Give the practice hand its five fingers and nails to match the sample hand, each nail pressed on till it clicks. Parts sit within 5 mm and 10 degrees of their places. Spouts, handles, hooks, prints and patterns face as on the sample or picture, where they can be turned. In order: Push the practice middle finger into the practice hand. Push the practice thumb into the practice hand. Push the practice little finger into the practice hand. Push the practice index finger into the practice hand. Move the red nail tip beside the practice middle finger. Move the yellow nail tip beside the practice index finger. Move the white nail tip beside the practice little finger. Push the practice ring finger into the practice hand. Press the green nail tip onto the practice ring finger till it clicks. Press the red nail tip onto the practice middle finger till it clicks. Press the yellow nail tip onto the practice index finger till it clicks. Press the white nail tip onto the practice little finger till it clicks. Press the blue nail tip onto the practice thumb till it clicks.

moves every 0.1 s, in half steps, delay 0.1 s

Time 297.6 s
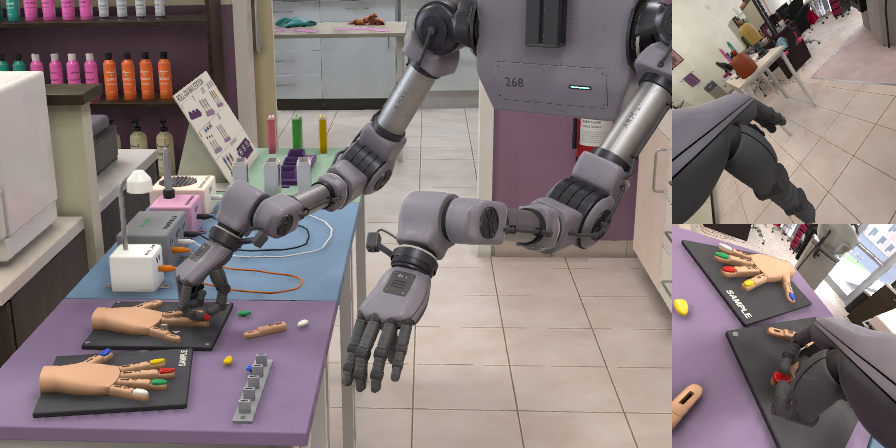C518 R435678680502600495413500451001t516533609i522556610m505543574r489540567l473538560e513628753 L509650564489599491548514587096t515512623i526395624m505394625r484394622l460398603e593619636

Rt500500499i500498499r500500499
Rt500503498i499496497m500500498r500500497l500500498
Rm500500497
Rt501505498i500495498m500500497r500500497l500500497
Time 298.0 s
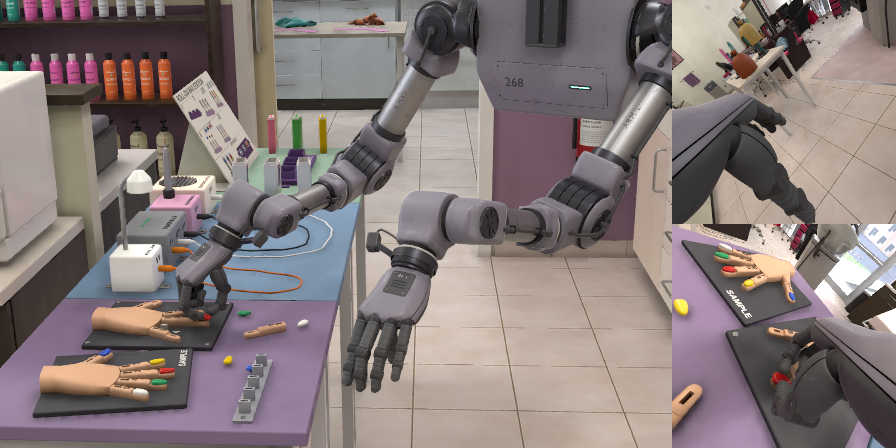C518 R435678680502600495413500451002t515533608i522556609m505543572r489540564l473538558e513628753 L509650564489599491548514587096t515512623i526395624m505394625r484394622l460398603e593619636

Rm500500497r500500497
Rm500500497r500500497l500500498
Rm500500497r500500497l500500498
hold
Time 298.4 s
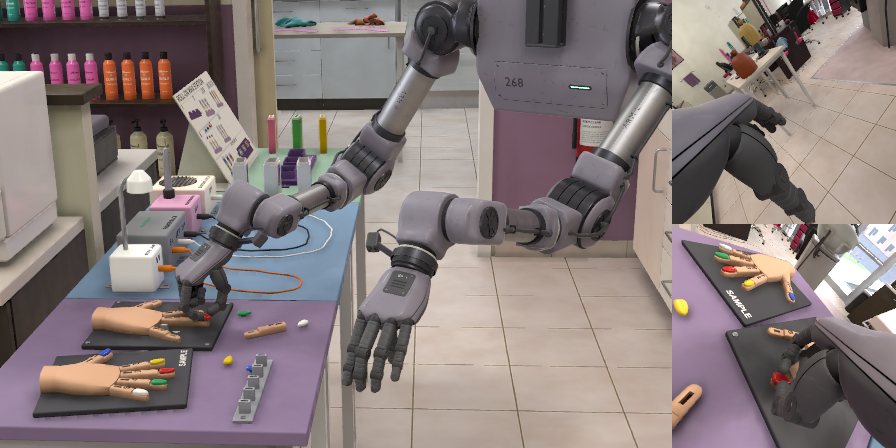C518 R435678680502600495413500451001t516533609i522556610m505544568r489540560l473538555e513628753 L509650564489599491548514587096t515512623i526395624m505394625r484394622l460398603e593619636

Rt501508497i499493496m500500497r500501498l500501498
Rt502513494i499489493l500501498
R500500500t502514493i499488492m500500497r500501498
R500498500m500501498r500501498l500501498
R500496500m500501498
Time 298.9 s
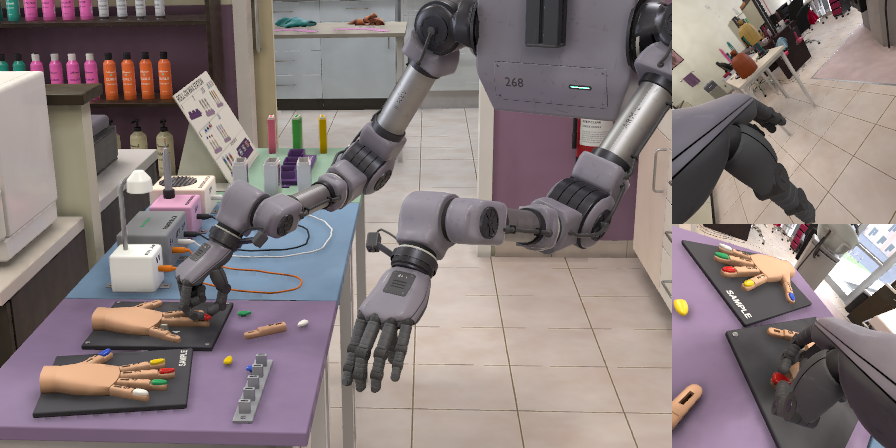C518 R435678680502600495413500451001t515533609i522556610m505544565r488541558l473539553e513627753 L509650564489599491548514587096t515512623i526395624m505394625r484394622l460398603e593619636

R500492500r500501499
Rt502514494r500501499l500501499
R500496500
hold
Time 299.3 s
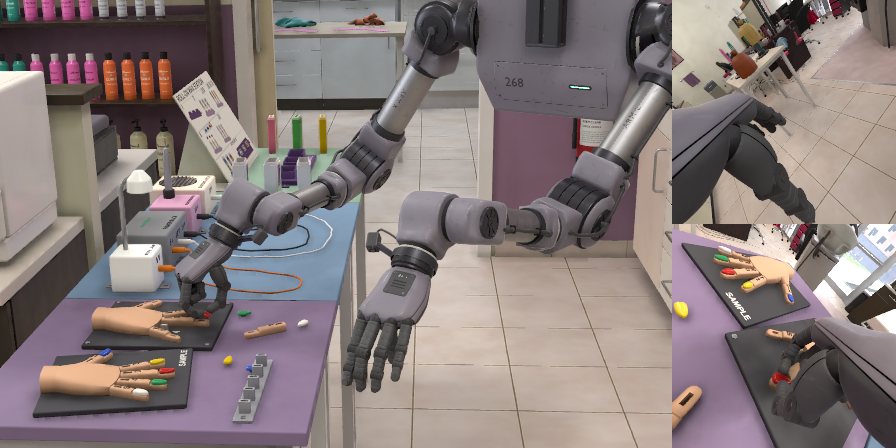C518 R435677680502600495413500451002t515533609i522556610m505545563r488543556l472540551e512627754 L509650564489599491548514587096t515512623i526395624m505394625r484394622l460398603e593619636

hold
Rt502512493i499489493m500501499
R500496500500504500500t502512494i499489494
R500488500500512500500t502511494
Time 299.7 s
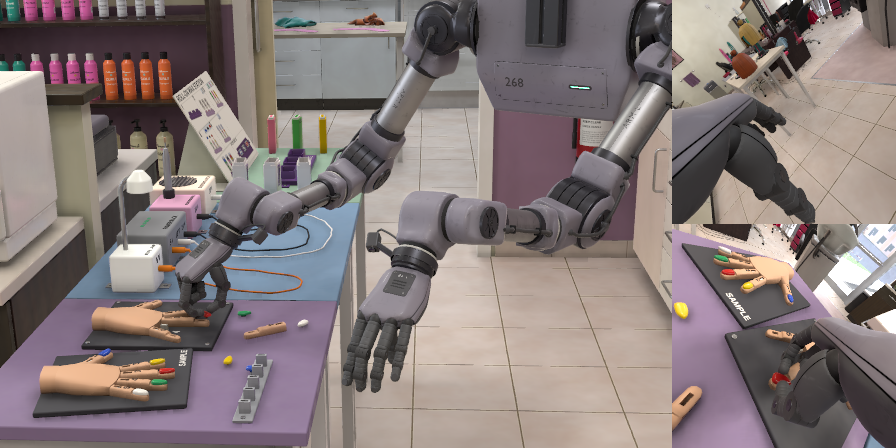C518 R435677680502600495413500451002t515533609i522556610m505545563r488543556l472540551e512627754 L509650564489599491548514587096t515512623i526395624m505394625r484394622l460398603e593619636

R501486502500524500500
R503492501499536498500i499490494
R504498501497546499500t501510495
R504502501498552501500i499491494
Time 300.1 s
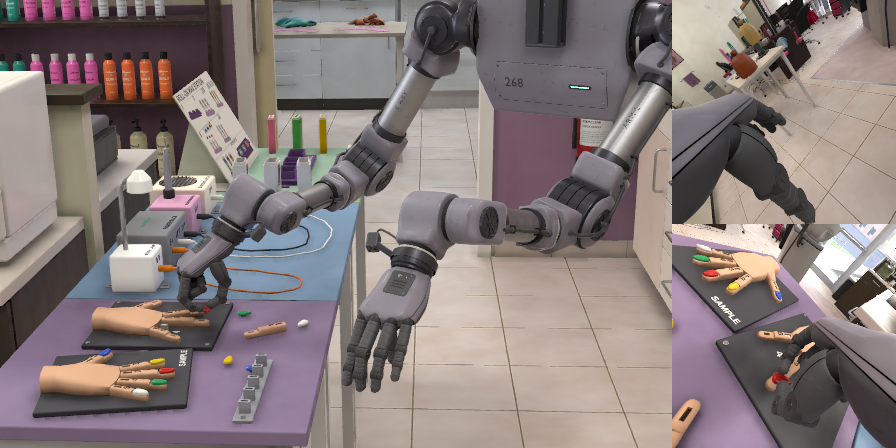C518 R436675680502600494404500471002t515533609i522556610m505546562r488543556l472540551e515630749 L509650564489599491548514587096t515512623i526395624m505394625r484394622l460398603e593619636

R503502501500550500500
R503500501499550498500
R503500501497552499500
R504502501498552501500
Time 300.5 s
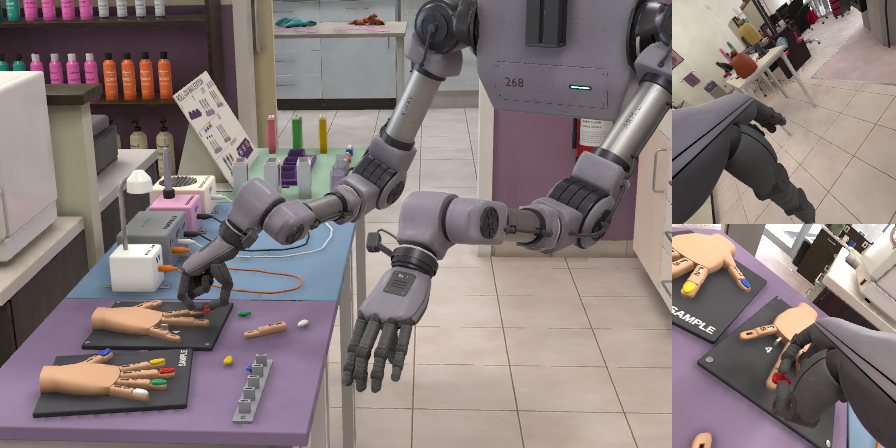C518 R436675681500600492401501510002t515533609i522556610m505546562r488543556l472540551e519634739 L509650564489599491548514587096t515512623i526395624m505394625r484394622l460398603e593619636

R504502501500550500500
R504502501500552500500
R504500501500552500500
R504500501498550501500
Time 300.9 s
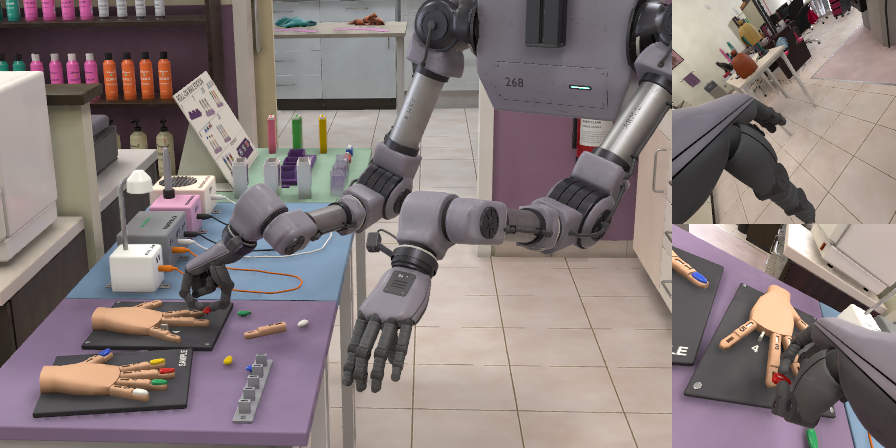C518 R437675681497600491412501548002t515533609i522556610m505546562r488543556l472540551e520635728 L509650564489599491548514587096t515512623i526395624m505394625r484394622l460398603e593619636

R504500499498550501500
R504500499500552500500
R502500499500552500500
R502502499499550503500
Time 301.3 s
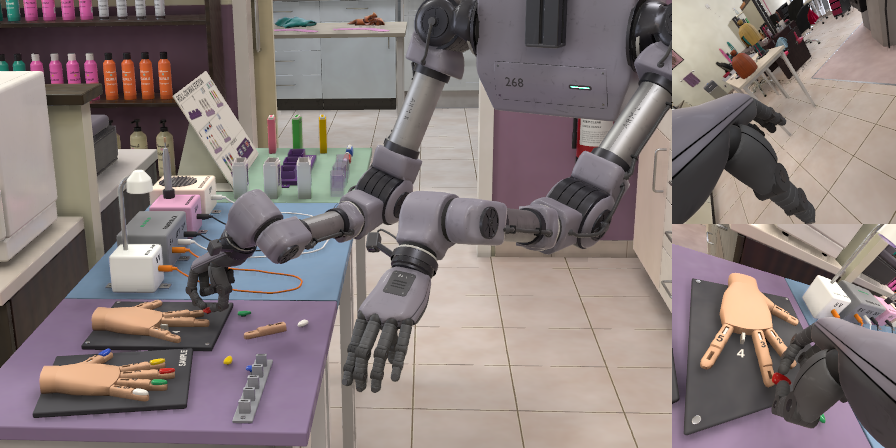C518 R438675681493599492437502578002t515533609i522556610m505546562r488543556l472540551e518633718 L509650564489599491548514587096t515512623i526395624m505394625r484394622l460398603e593619636

R504502501499550503500
R504500501500550500500
R502500499500552500500
R501500497501552502500
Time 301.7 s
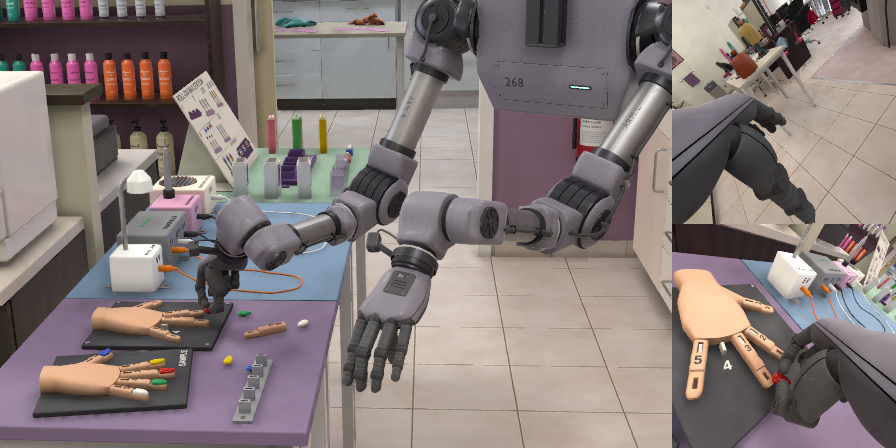C518 R438675681489599495471502596002t515533609i522556610m505546562r488543556l472540551e514630709 L509650564489599491548514587096t515512623i526395624m505394625r484394622l460398603e593619636

R504500499499552503500
R504500499498552501500
R502500499500544500500
R499500498500534500500
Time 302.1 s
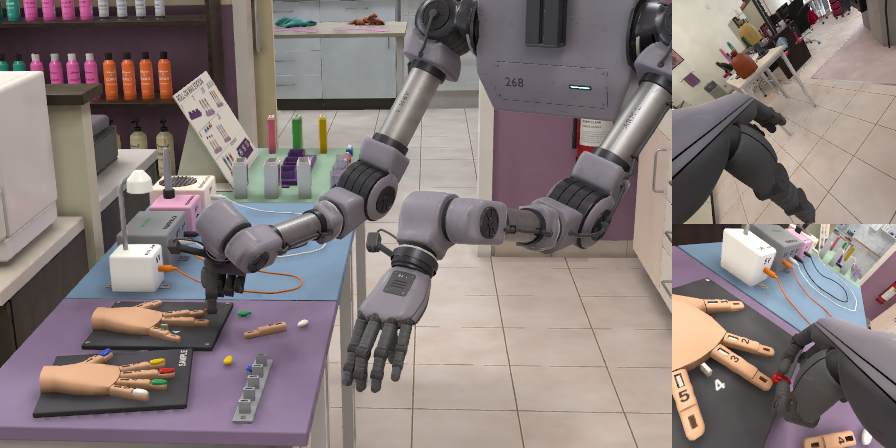C518 R439675681487599499509502600002t515533609i522556610m505546562r488543556l472540551e509625702 L509650564489599491548514587096t515512623i526395624m505394625r484394622l460398603e593619636

R500500500500522500500
hold
hold
hold
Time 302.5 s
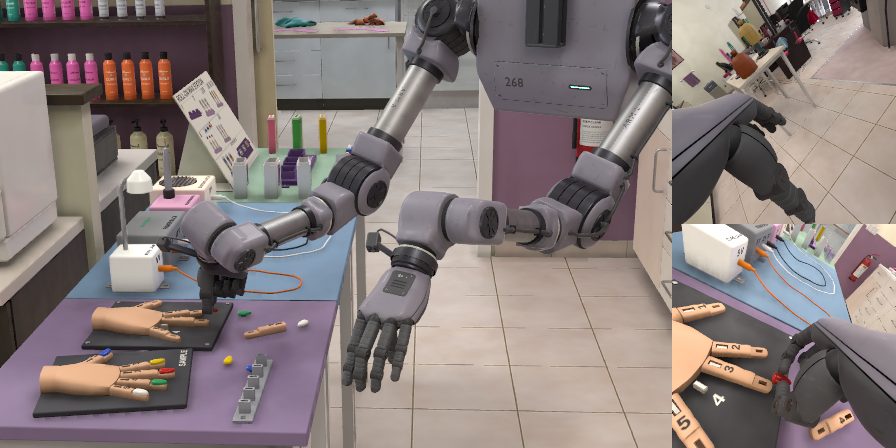C518 R439675681486599501523502597002t515533609i522556610m505546562r488543556l472540551e507623700 L509650564489599491548514587096t515512623i526395624m505394625r484394622l460398603e593619636

R493504498500500506500
R489506497500502513500
R487506498500504515500
R487506498500502513500
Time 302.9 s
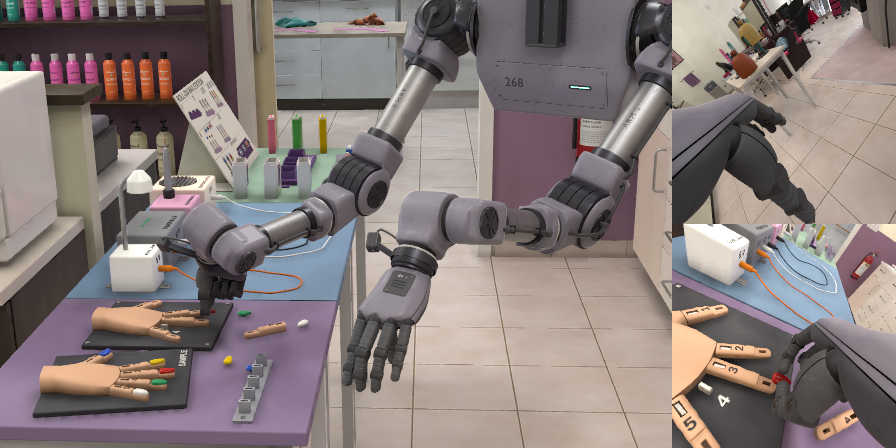C518 R437676681481598501523503597002t515533609i522556610m505546562r488543556l472540551e508623700 L509650564489599491548514587096t515512623i526395624m505394625r484394622l460398603e593619636

R489508497501502510500
R496510499
R499506498
hold
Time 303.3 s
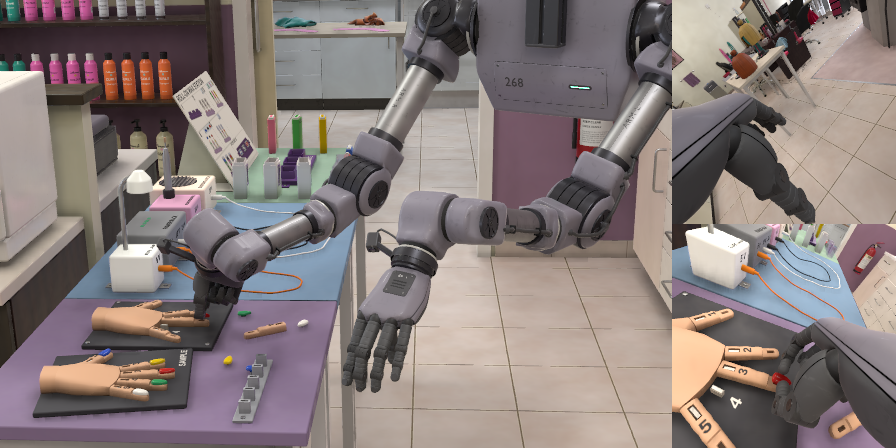C518 R435678680475597502525504597002t515533609i522556610m505546562r488543556l472540551e508623699 L509650564489599491548514587096t515512623i526395624m505394625r484394622l460398603e593619636

hold
R500502500
R500502500498500501500
R500502500
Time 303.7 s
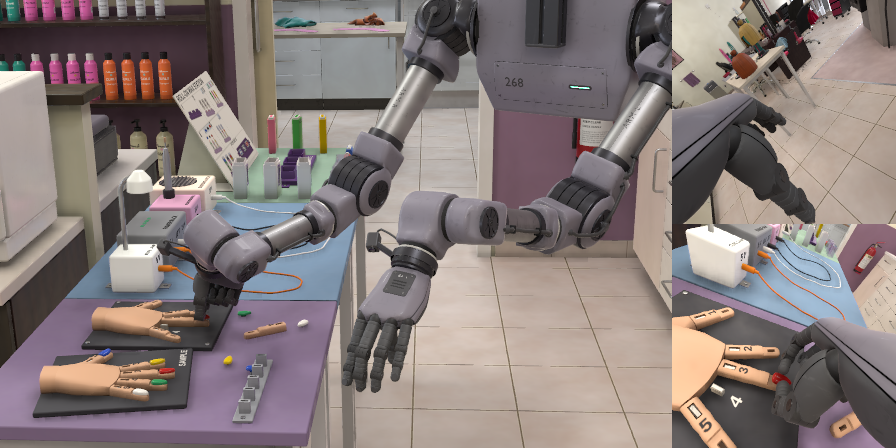C518 R435678680475597502525505597002t515533609i522556610m505546562r488543556l472540551e508623699 L509650564489599491548514587096t515512623i526395624m505394625r484394622l460398603e593619636

hold
R501502502
hold
hold
R500502500t502511495i499490494
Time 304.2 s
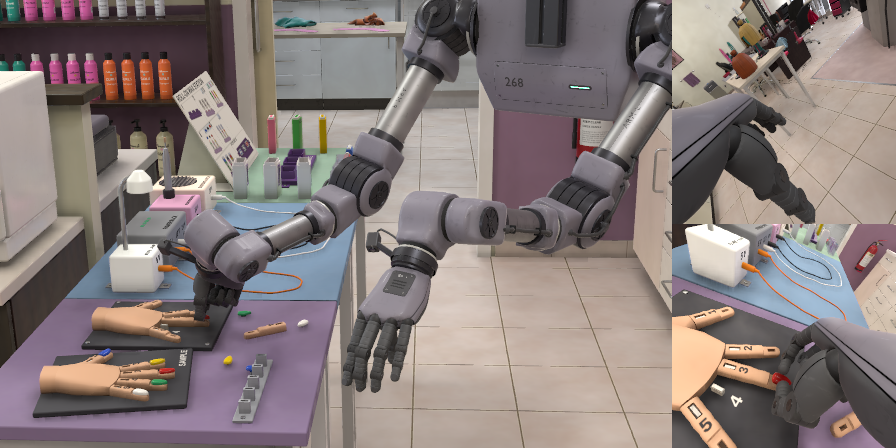C518 R435678680475597501524505597002t515533609i522555610m505546562r488543556l472540551e508623700 L509650564489599491548514587096t515512623i526395624m505394625r484394622l460398603e593619636

R499502498
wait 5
R499502498
hold
hold
R499498498
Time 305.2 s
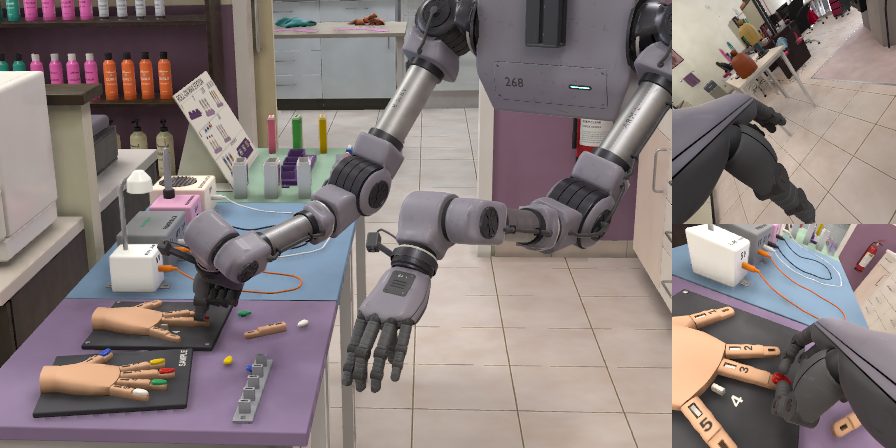C518 R435678680475597502525505597002t515533609i522556610m505546562r488543556l472540551e508623699 L509650564489599491548514587096t515512623i526395624m505394625r484394622l460398603e593619636

R500496500
R500496500501500502500
R500498500501500504500
R500498500500500506500
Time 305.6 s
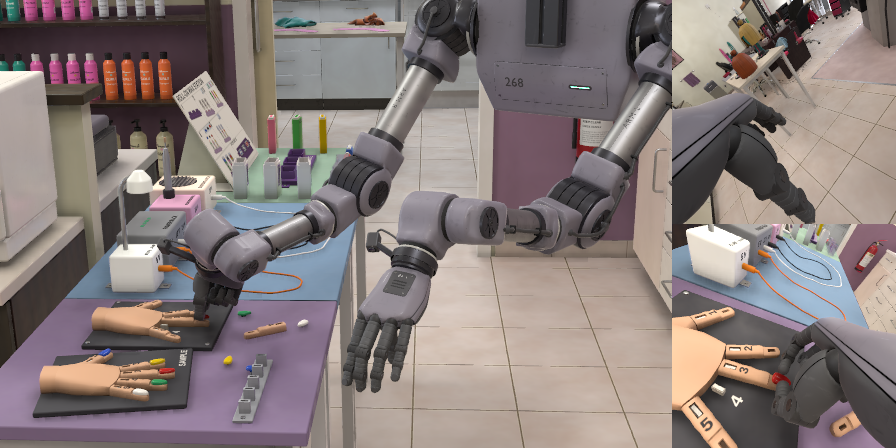C518 R435678680474597502524505597002t515533609i522555610m505546562r488543556l472540551e508623699 L509650564489599491548514587096t515512623i526395624m505394625r484394622l460398603e593619636

R500500500500500506500
R500500500501500504500
R500500500501500504500
R498500501499500504500
